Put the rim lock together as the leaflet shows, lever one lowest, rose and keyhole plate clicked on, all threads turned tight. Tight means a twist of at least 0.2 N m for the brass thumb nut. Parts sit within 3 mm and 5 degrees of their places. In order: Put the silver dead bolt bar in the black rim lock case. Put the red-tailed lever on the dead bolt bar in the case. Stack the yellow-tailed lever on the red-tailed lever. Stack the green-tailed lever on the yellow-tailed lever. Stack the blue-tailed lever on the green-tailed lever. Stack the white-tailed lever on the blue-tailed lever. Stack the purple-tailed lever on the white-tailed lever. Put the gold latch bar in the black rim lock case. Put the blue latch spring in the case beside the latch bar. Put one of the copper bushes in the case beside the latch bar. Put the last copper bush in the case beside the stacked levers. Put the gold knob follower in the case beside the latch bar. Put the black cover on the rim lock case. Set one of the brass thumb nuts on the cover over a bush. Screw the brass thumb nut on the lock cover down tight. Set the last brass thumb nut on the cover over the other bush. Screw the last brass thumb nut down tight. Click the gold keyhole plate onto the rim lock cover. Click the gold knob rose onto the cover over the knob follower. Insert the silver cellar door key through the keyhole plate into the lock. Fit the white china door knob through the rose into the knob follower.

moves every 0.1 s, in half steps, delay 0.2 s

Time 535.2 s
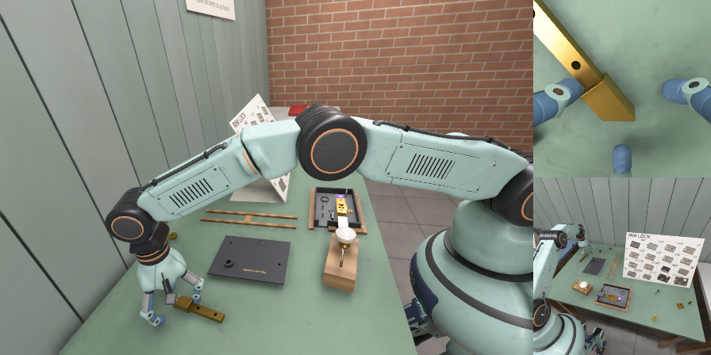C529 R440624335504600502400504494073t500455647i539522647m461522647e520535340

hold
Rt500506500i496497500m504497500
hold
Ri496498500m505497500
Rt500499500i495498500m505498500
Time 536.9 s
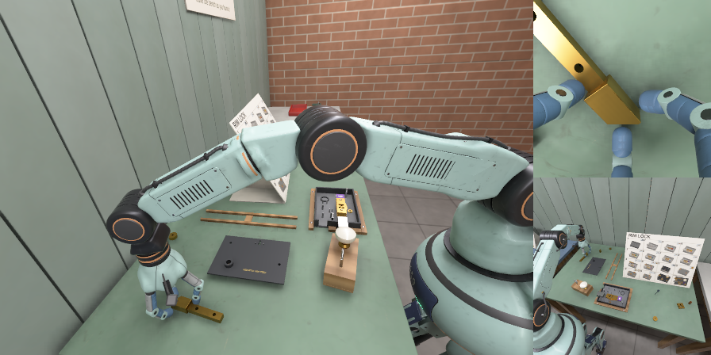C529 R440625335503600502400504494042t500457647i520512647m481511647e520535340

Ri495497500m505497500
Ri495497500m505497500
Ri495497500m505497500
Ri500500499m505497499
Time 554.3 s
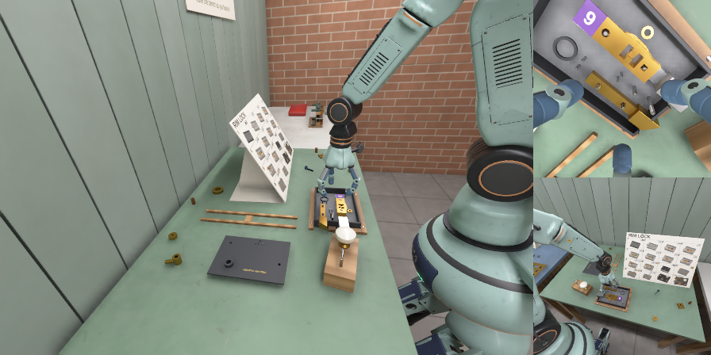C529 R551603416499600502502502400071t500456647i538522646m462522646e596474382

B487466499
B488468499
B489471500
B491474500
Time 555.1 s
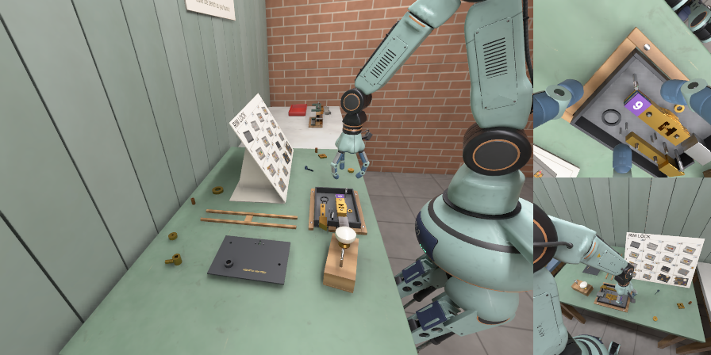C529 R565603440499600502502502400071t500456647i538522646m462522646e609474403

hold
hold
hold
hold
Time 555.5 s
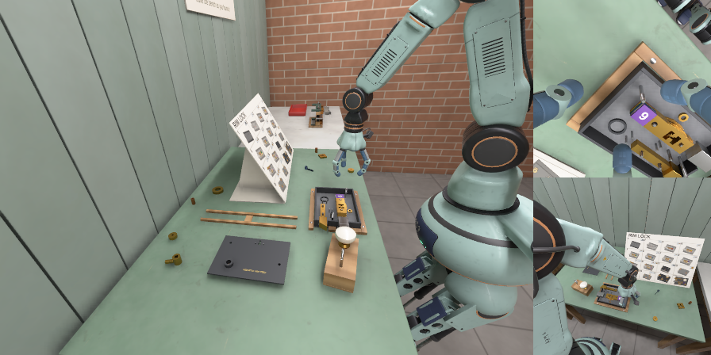C529 R567603443499600502502502400071t500456647i538522646m462522646e611474406

hold
hold
hold
R495500507500512500500t500511500i491494500m509495500
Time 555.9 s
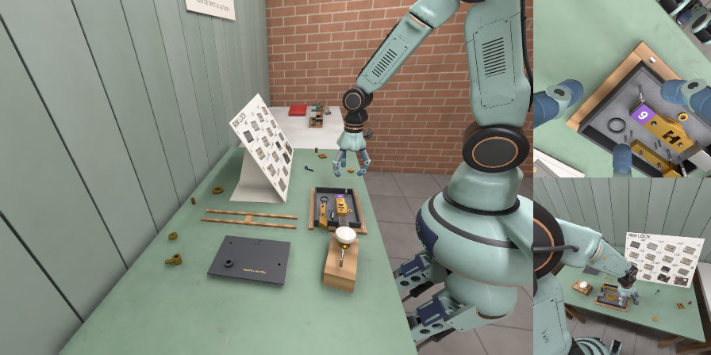C529 R567603442499600502502502400071t500456647i538522646m462522646e611474406

R491502518500524500500t500512500i490494500m510494500
R484502530498542500500t500512500i490494500m510494500
R477502539498556500500t500513500i490494500m510494500
R475502546500566500500t500512500i490494500m510494500
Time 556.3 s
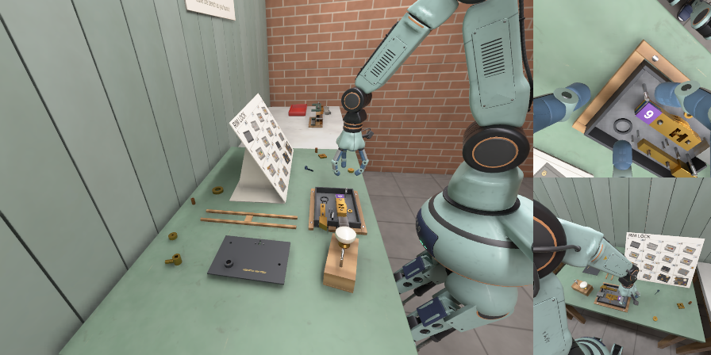C529 R566604444499600502493502400056t500465647i531518647m468519647e610475407

R475504546500570500500t500506500i490495500m510494500
R475504546498570502500t500505500i495497500m504497500
R473504548498570502500t500501500i499499500m501500500
R474502550500570500500t500506498i495497498m505497498
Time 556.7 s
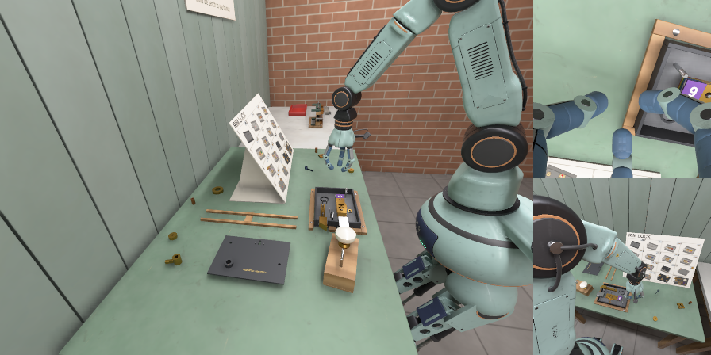C529 R560604454499600501443500418027t500478647i519511647m481511647e604479414

R473502548500570500500t500501500i499500500m501500500
R473504548500570500500t500503499i496498498m504498498
R475504548500570500500t500498501i501500501m500500501
R473504548500572502500
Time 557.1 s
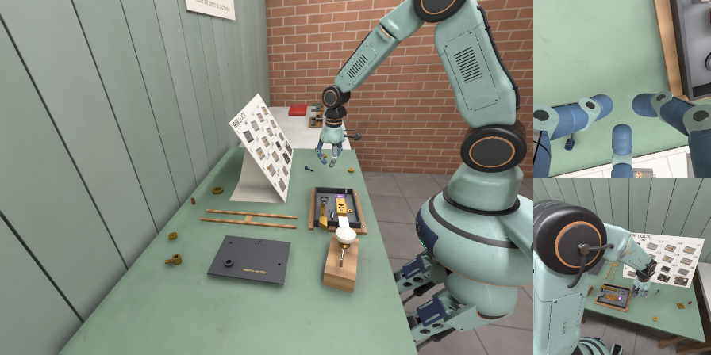C529 R555605464499600501412500452020t500483646i516509646m484509646e600482419

R473504548498570502500
R473504548498570500500
R475502548500570500500
R475502546500572500500
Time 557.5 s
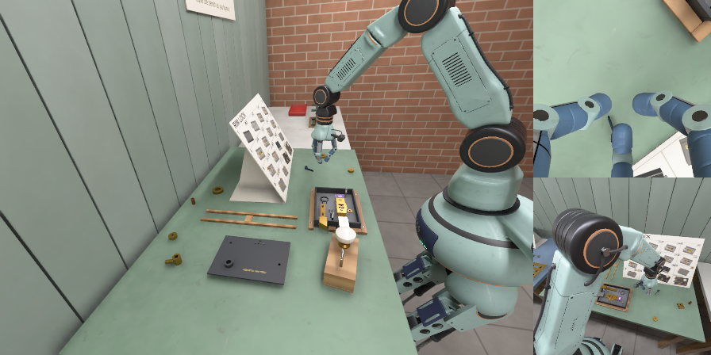C529 R550605474499600500400499503022t500481647i517509647m484510647e595487426

R473504548500572500500
R473504548500570500500
R473504548500570500500
R475510546500566500500
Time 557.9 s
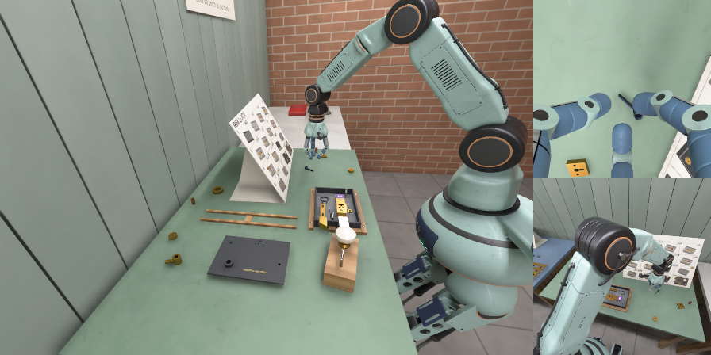C529 R544606485500600500415500553022t500481647i517509647m484510647e591493432

R478518541500562500500
R484534530500546502500
R489546518500528502500
R495544507502514500500
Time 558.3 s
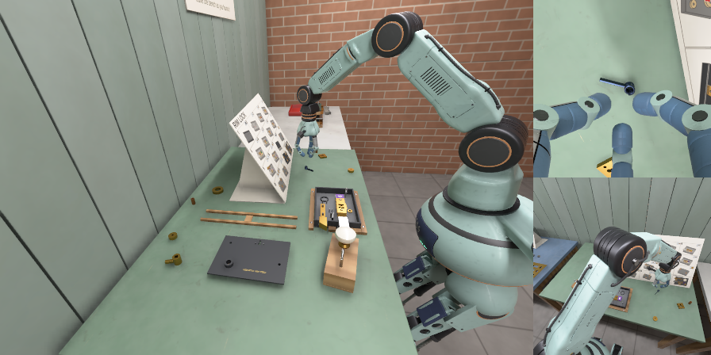C529 R539608495501600500452501588022t500481647i517509647m484510647e587500439

R498532502
R500518500
hold
hold
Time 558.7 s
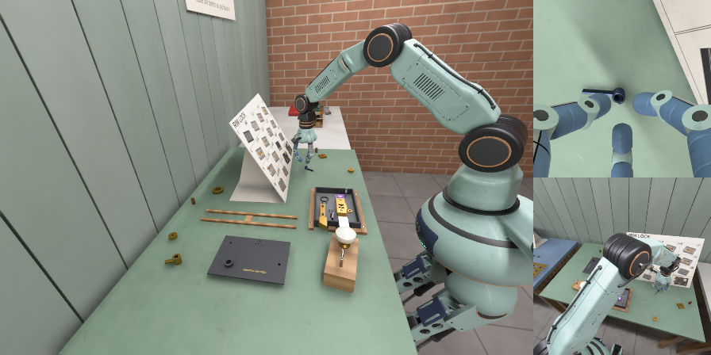C529 R537617497501600500464500593022t500481647i517509647m484510647e584506443

hold
R504508501
R508518500498500502500
R508524500
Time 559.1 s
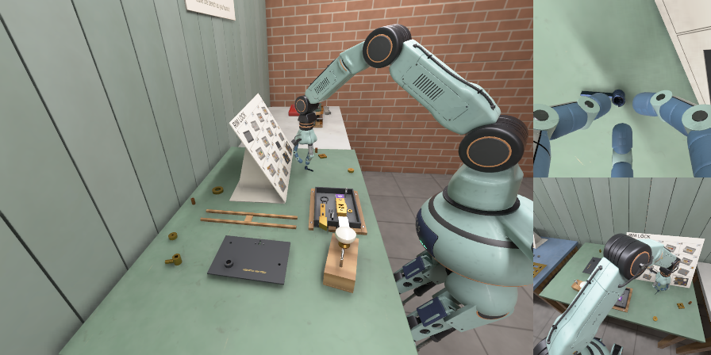C529 R537618497500600500464500593022t500481647i517509647m484510647e584506443

R506524501t500506500i495498500m505497500
R502522502
R500518500t500506500i495497500m505497500
R500510500t500506500i495497500m505497500
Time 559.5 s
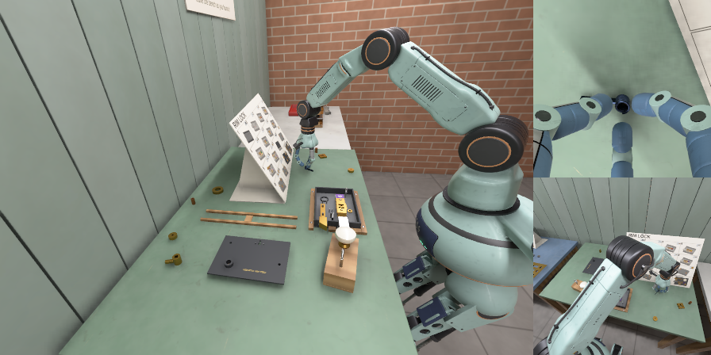C529 R539623498499600500464500593015t500485647i514508647m487508647e584508445

R500504500t500501500i499499500m503498500
Rt500503498i495497497m505497497
Rt500507496i491494494m509495494
Rt500508496i489494494m510494494
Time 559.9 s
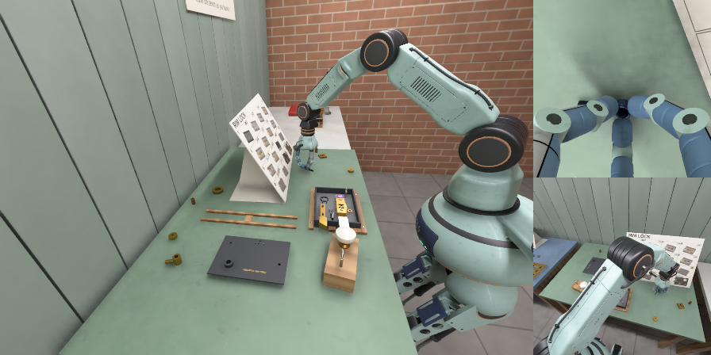C529 R539625497499600500464500593010t500487647i512507647m489506648e583509445

Rt500508496
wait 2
Rt500508496i490494494m509494494
hold
R500498500m510494494
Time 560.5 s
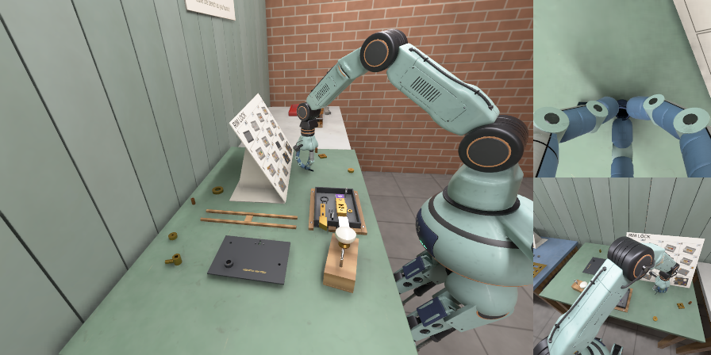C529 R539625497499600500464500593009t500488647i511507647m490506647e583509445

R500490500i490493494
R500480500t500509496
R500476500
R500476500
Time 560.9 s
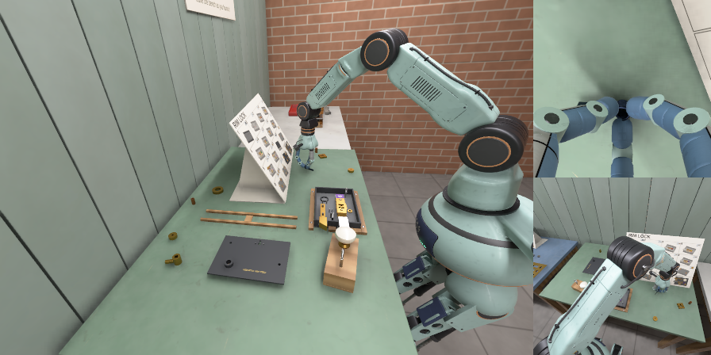C529 R539623497499600500464500593009t500488647i511506646m490506646e583509445

R500484500
hold
hold
hold
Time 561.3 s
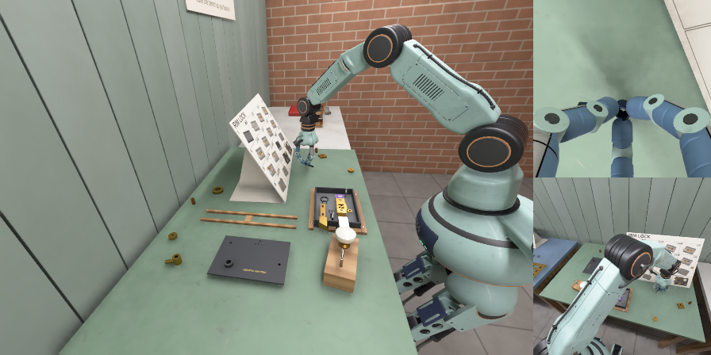C529 R539619497499600500464500593009t500488647i511506646m490506646e585506443

R500486498
R499470496500498500500
R502460481500488500500
R503458465500476500500
R504468440500460498500
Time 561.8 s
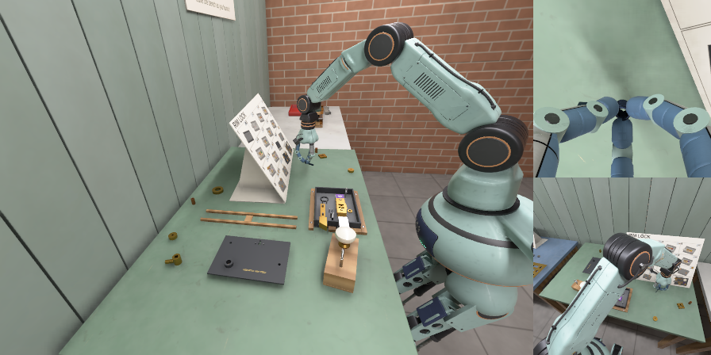C529 R539616497499600500464500593009t500488647i511506646m490506646e585505442

R508482419500446498500
R509490406502436500500
R510492400500430500500
R509494396500430498500
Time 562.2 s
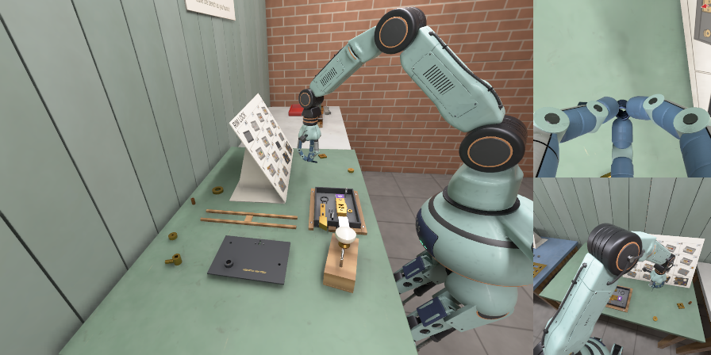C529 R540609482500600500434500575009t500488647i511506646m490506646e589493431

R510494398500430498500
R509494396498430498500
R511494396498430498500
R509494396498430498500
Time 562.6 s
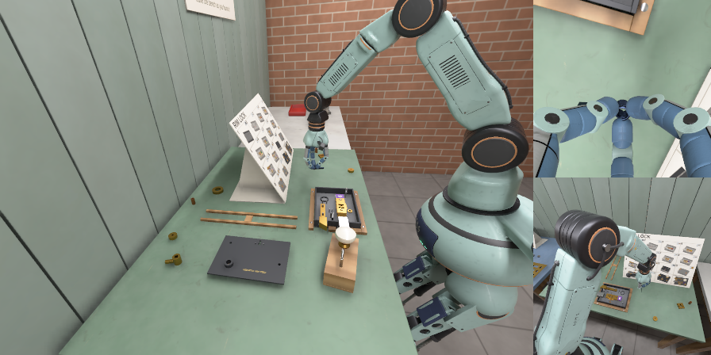C529 R542608463500600501407500537009t500488647i511506646m490506646e592487422

R509492396498430498500
R509492394498430498500
R511494396498428498500
R509494396498430500500
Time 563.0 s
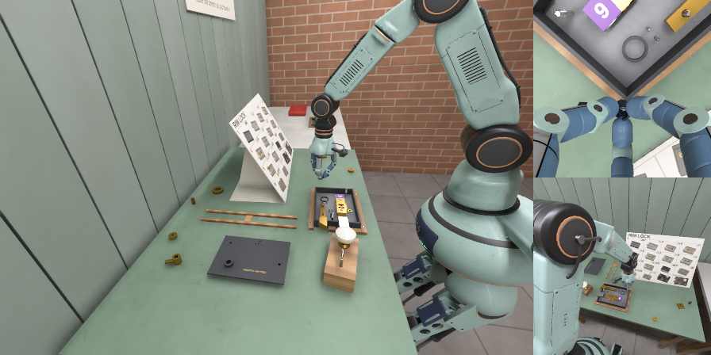C529 R544607440501600501401501485009t500488647i511506646m490506646e596482411

R508496400498434500500
R509502416498442498500
R507514433498454498500
R503534456498472500500t500509495m509493495
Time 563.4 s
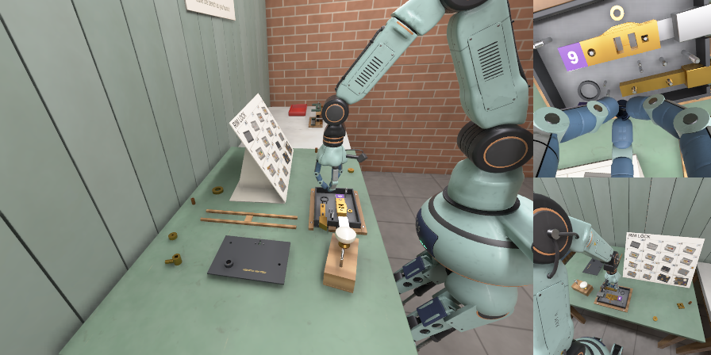C529 R546606418501600501422501438009t500488647i511506646m490506646e601478402

R501548477498484500500
R500546492
R500532498
R500516500500500500500
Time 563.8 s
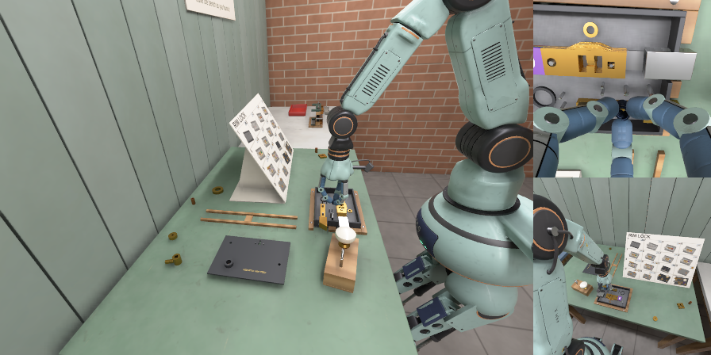C529 R547613407501600500440501420009t500488646i511506646m489506646e595480400

hold
hold
hold
R494504499
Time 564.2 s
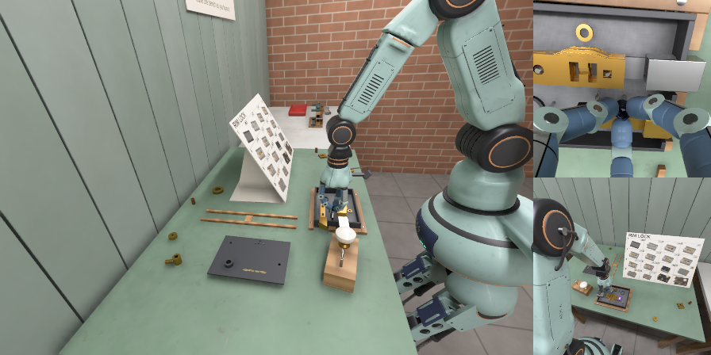C529 R547617407501600500440501420009t500488646i511506646m489506646e593481400

R489510498500500498500
R489512498
R496512499
R498512500
R500512500
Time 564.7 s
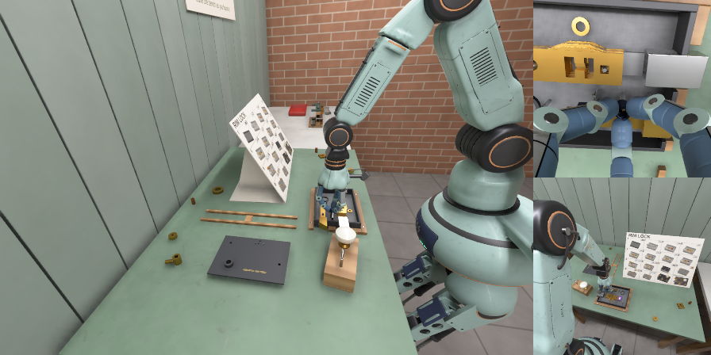C529 R545618407502600500440501420009t500488646i511506646m489506646e591483400

R500514500
R502516500
R500510500
hold
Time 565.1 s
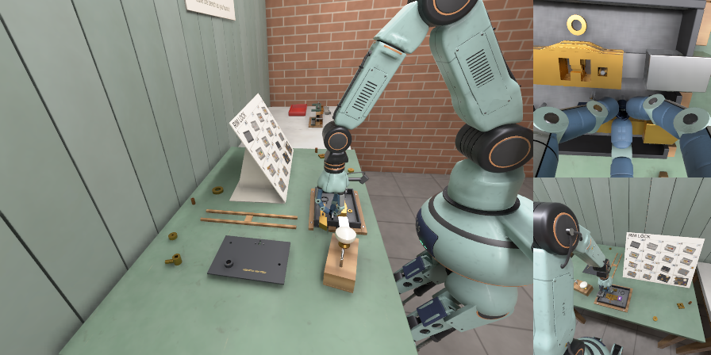C529 R545622407502600500440501420009t500488646i511506646m489506646e588485401

hold
Rt500507497i492495496m507496497
Rt500502499i497498499m502499499
Rt500499500i501501500m499501500
